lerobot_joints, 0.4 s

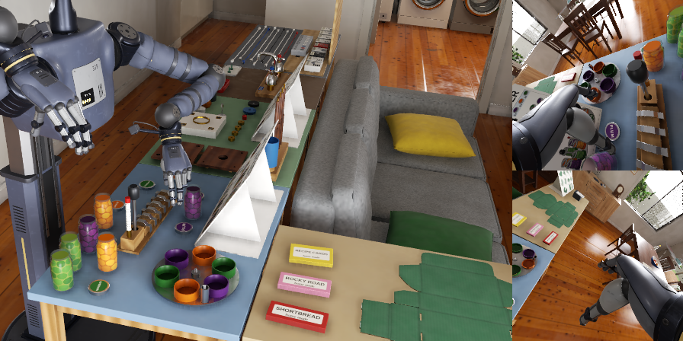R joints 38 117 -10 109 113 -74 13, 384 -458 538, 0 0 -100, 100 0 0, 96, tips 15 -12 123, 21 106 124, 4 106 125, -13 107 122, -28 104 102. L joints 57 45 -93 136 27 -63 51, 341 47 143, 0 0 -100, -67 74 -1, 96, tips 15 12 123, 23 -106 124, 6 -106 125, -10 -40 70, -21 -38 63. Torso joints 770. Base. Camera 1057 -1274 1034, -29 83 -48, 93 36 7
{"right_j1.pos": 38.2, "right_j2.pos": 116.6, "right_j3.pos": -10.3, "right_j4.pos": 108.8, "right_j5.pos": 113.2, "right_j6.pos": -74.1, "right_j7.pos": 12.8, "right_grip.pos": 100, "right_thumb_x.pos": 14.9, "right_thumb_y.pos": -12.0, "right_thumb_z.pos": 123.1, "right_index_x.pos": 21.1, "right_index_y.pos": 105.6, "right_index_z.pos": 124.2, "right_middle_x.pos": 3.9, "right_middle_y.pos": 106.3, "right_middle_z.pos": 125.3, "right_ring_x.pos": -12.6, "right_ring_y.pos": 106.7, "right_ring_z.pos": 121.6, "right_little_x.pos": -28.2, "right_little_y.pos": 104.4, "right_little_z.pos": 102.2, "left_j1.pos": 56.8, "left_j2.pos": 45.2, "left_j3.pos": -92.8, "left_j4.pos": 136.3, "left_j5.pos": 26.6, "left_j6.pos": -63.3, "left_j7.pos": 51.2, "left_grip.pos": 100, "left_thumb_x.pos": 15.1, "left_thumb_y.pos": 12.2, "left_thumb_z.pos": 123.0, "left_index_x.pos": 23.2, "left_index_y.pos": -105.6, "left_index_z.pos": 124.3, "left_middle_x.pos": 6.1, "left_middle_y.pos": -106.2, "left_middle_z.pos": 125.3, "left_ring_x.pos": -10.1, "left_ring_y.pos": -40.4, "left_ring_z.pos": 70.5, "left_little_x.pos": -21.4, "left_little_y.pos": -37.8, "left_little_z.pos": 63.4, "t1.pos": 770.2, "forward.pos": 0.0, "left.pos": 0.0, "turn_left.pos": 0.0}

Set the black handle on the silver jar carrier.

{"right_j1.pos": 38.2, "right_j2.pos": 116.5, "right_j3.pos": -10.3, "right_j4.pos": 108.7, "right_j5.pos": 113.2, "right_j6.pos": -74.0, "right_j7.pos": 12.7, "right_grip.pos": 100, "right_thumb_x.pos": 14.9, "right_thumb_y.pos": -12.0, "right_thumb_z.pos": 123.1, "right_index_x.pos": 21.1, "right_index_y.pos": 105.6, "right_index_z.pos": 124.3, "right_middle_x.pos": 3.9, "right_middle_y.pos": 106.3, "right_middle_z.pos": 125.3, "right_ring_x.pos": -12.6, "right_ring_y.pos": 106.7, "right_ring_z.pos": 121.6, "right_little_x.pos": -28.2, "right_little_y.pos": 104.3, "right_little_z.pos": 102.2, "left_j1.pos": 58.6, "left_j2.pos": 44.4, "left_j3.pos": -93.1, "left_j4.pos": 135.4, "left_j5.pos": 29.9, "left_j6.pos": -61.3, "left_j7.pos": 47.4, "left_grip.pos": 82, "left_thumb_x.pos": 15.1, "left_thumb_y.pos": 1.3, "left_thumb_z.pos": 124.0, "left_index_x.pos": 23.4, "left_index_y.pos": -90.5, "left_index_z.pos": 125.6, "left_middle_x.pos": 6.1, "left_middle_y.pos": -93.7, "left_middle_z.pos": 125.3, "left_ring_x.pos": -10.1, "left_ring_y.pos": -40.4, "left_ring_z.pos": 66.4, "left_little_x.pos": -21.4, "left_little_y.pos": -38.8, "left_little_z.pos": 59.4, "t1.pos": 770.2, "forward.pos": 0.0, "left.pos": 0.0, "turn_left.pos": 0.0}
